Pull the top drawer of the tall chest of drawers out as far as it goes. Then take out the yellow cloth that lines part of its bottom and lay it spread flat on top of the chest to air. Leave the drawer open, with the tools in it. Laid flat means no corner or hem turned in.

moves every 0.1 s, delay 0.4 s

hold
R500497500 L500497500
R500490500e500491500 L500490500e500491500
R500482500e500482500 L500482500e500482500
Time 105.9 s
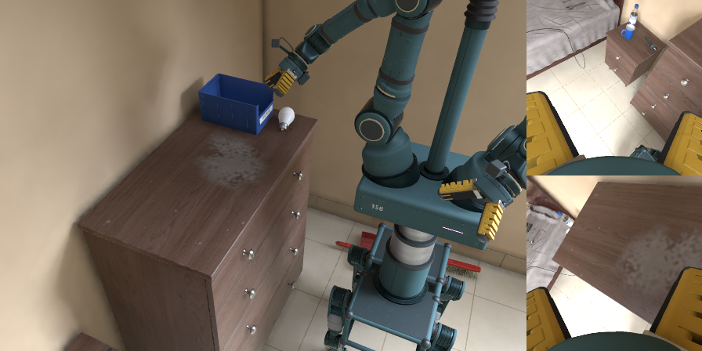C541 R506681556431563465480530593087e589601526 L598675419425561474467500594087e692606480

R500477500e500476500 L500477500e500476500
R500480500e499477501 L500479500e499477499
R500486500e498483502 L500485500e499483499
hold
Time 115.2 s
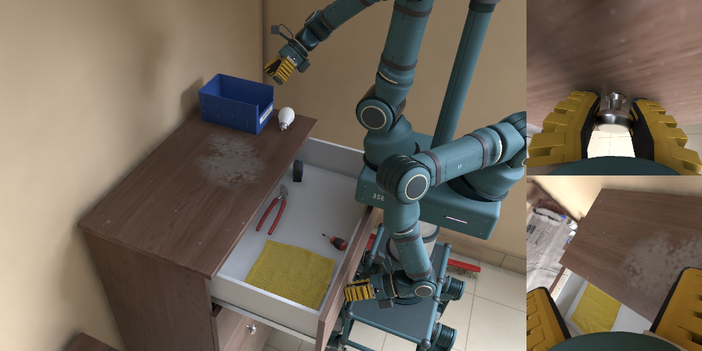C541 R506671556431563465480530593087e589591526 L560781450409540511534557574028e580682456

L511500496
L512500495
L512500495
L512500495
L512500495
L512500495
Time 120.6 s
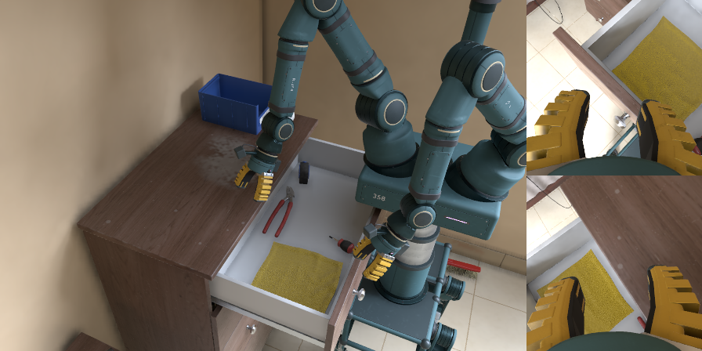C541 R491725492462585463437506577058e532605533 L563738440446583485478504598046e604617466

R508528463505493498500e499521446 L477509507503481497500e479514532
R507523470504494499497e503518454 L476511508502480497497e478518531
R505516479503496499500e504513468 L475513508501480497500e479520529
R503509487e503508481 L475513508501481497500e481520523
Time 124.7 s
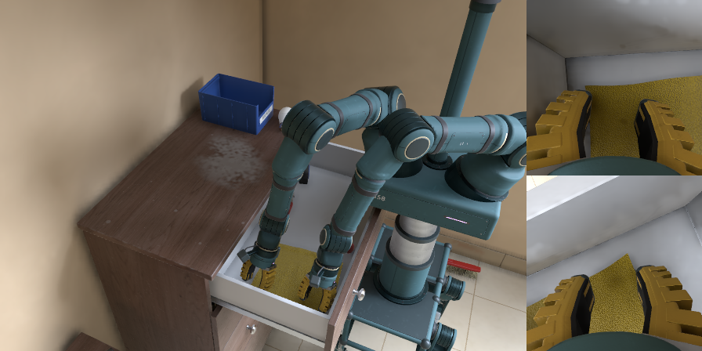C541 R494781458473591467424501565042e525653467 L534781442474591467421500561043e579658466

hold
L500500500
hold
R500502500 L500503500
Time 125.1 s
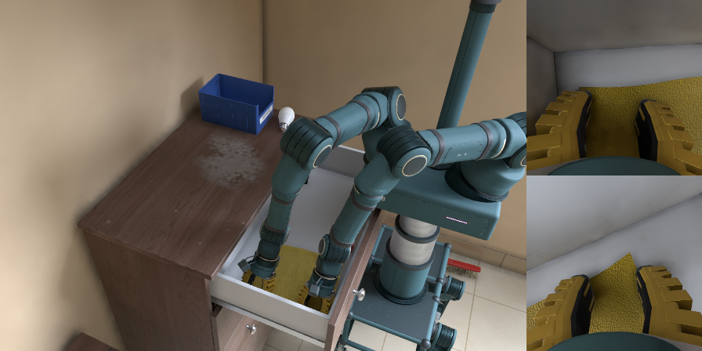C541 R494789458473591468424500565042e524662464 L534789442474591467421500562043e578667462

R500504500 L500505500
R500506500 L500506500
R500506500 L500506500
R500506500500500500497 L500506500500500500496
R500500500 L500500500
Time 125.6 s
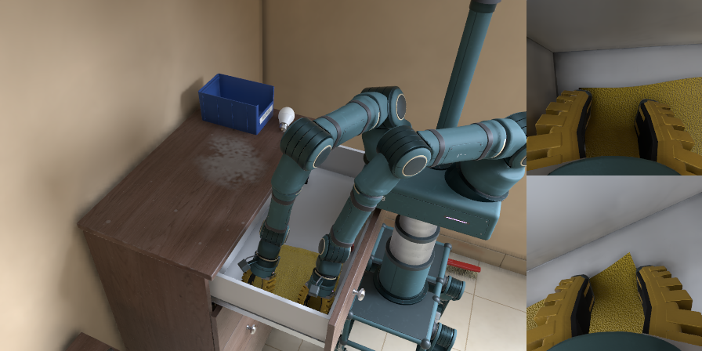C541 R494789458473591468424500565042e524663464 L534789442474591467421500561043e578667462

hold
hold
hold
hold
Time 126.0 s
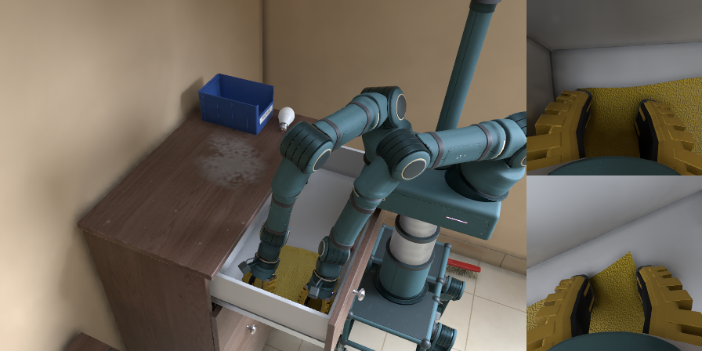C541 R494791458473591468424500565042e524665463 L534791442474590466421500561043e578669461

hold
R500501499 L499501500
R505502497 L494502502
R510503496500500500490 L490504504500500500490
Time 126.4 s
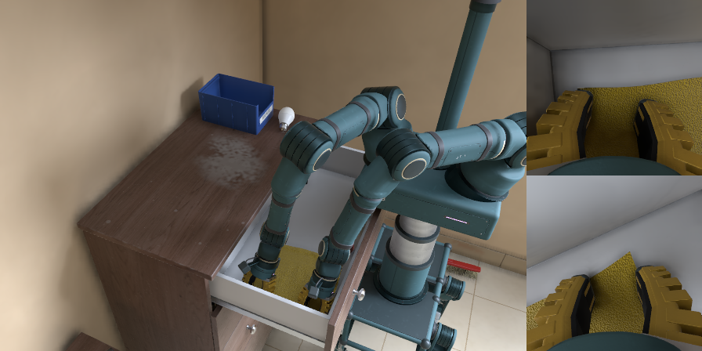C541 R494791458473591468424500565042e524665463 L534791442474591467421500561041e578669461

R509503497500500500490 L491504504500500500490
R504503499500500500490 L496503502500500500490
hold
R500503500500500500490 L500504500501500500490
R500503500500500500490 L500504500501500500490
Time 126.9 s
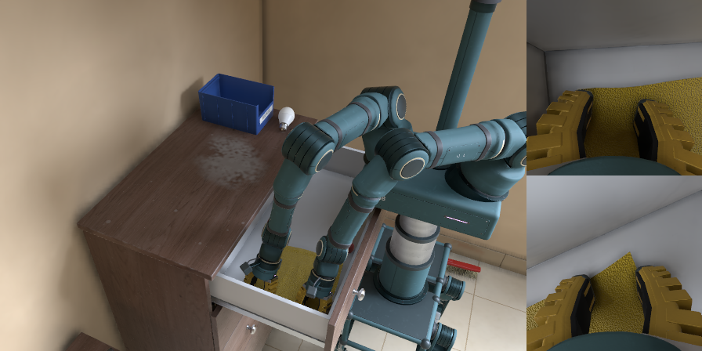C541 R496791457473591468424500565041e525665462 L532791443474591466421500561041e578670463

R500503500501500499490 L500503500500501500490
R500503500501500499490
R500503500500500500490
R500502500500500500490 L500504500500500499490
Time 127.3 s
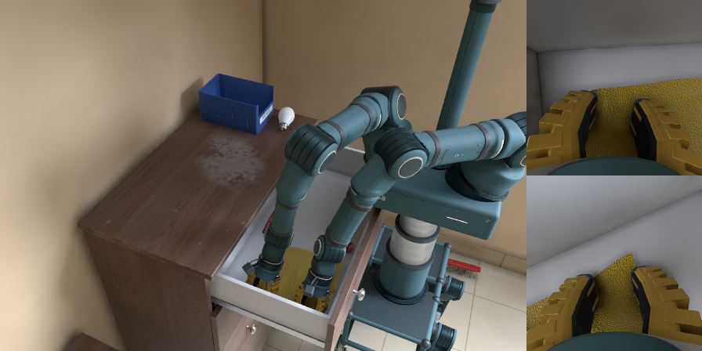C541 R497791457472590467424500565035e526665461 L531791443474591467421500561034e577670464

R500503500500500500490 L500503500500500499490
L500503500500500500490
R500502501500500500490
R500502501501500500490 L501503499500500500490
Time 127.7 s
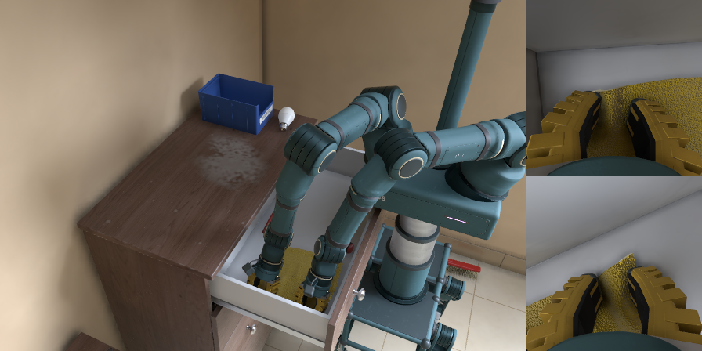C541 R497791457473591467424500565027e526665462 L531791443473590467422500562027e577670463

R499502501501500500493 L501503499500500499490
R499502501501500500493 L501503500500500499490
R499502501500500500500 L500503500500500500490
L501503500500500500493
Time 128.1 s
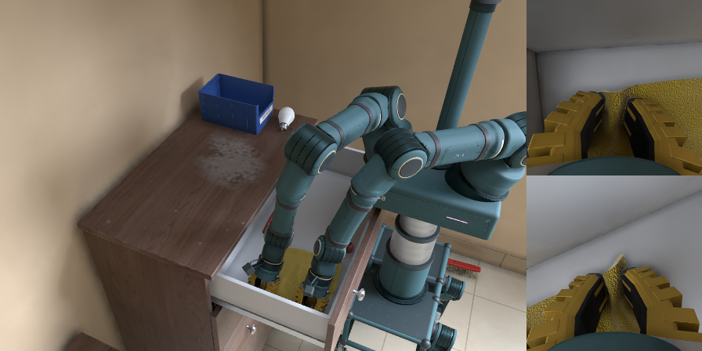C541 R497792457473590467424501565014e526665462 L531791443473591467421500562021e577670464

L501503499500500499493
hold
hold
hold
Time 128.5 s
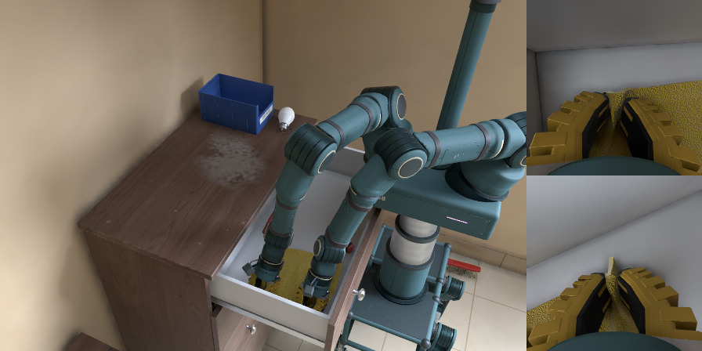C541 R497792457473591467424501565008e526665462 L530791443474591467421500562013e577670464

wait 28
L501502499
R500497501 L502498499
R500491502 L502492500
R500481502 L501481501
R500471502 L501470502
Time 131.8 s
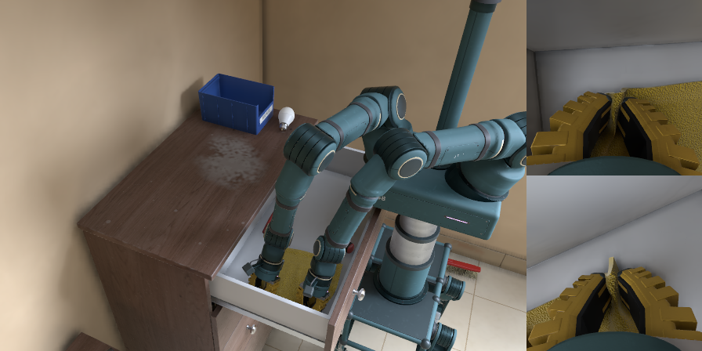C541 R497792457473591467424501565008e525665462 L530791444474591467421499562007e577670464

R501461503e512463504 L502460503e507463506
R502454503e515457507 L502454503e509458507
R502453503 L502453503
R501455504 L502456503
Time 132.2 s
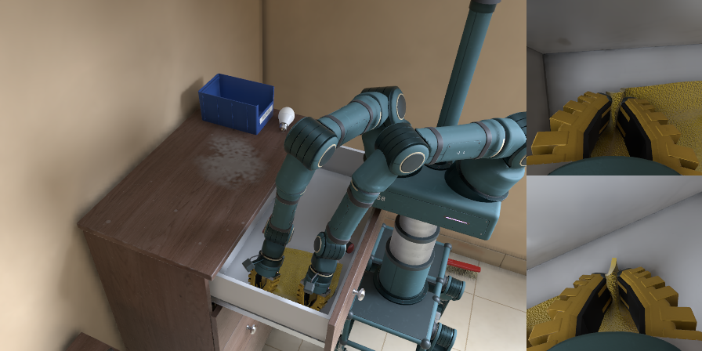C541 R497786457473591467424501565007e526661462 L531786444474591467421500562007e578666464

R501462503 L501462503
R501470503 L501469502
R501483501 L501482501
R500494500 L500495500500500500500
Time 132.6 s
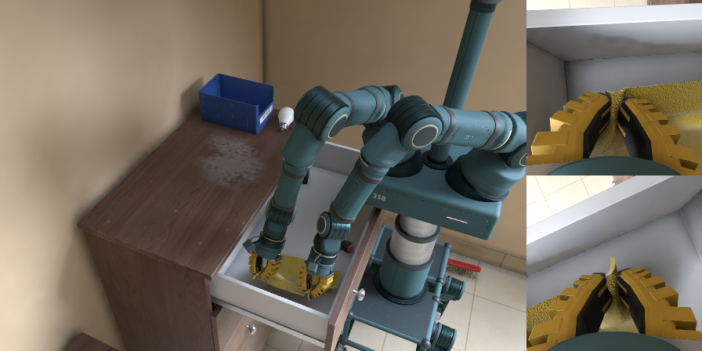C541 R498768459473591467424501565007e531644466 L532768445474591467421500562007e582650466

hold
R499501500
hold
hold
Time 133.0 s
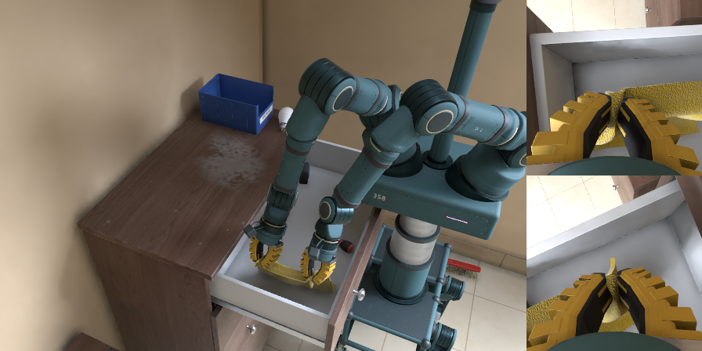C541 R498757460473591467424501565007e533631473 L532757446474591467421500562007e587640465

hold
L500500500
hold
R501494503 L501494503501501500500
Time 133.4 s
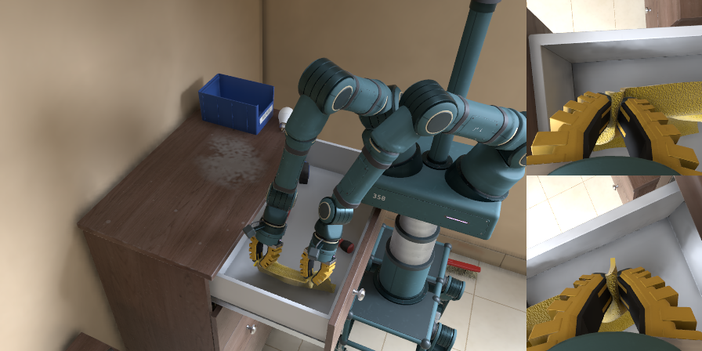C541 R498757460473591467424501565007e533631473 L532757446474591467421500562007e587640465

R501486507 L501485507502502500500
R502473513 L502473513504503501500
R503462519 L503463519504504501500
R504455523 L504455523504504500500
R504452525 L504452525504504500500
R504452524 L503452525504504500500
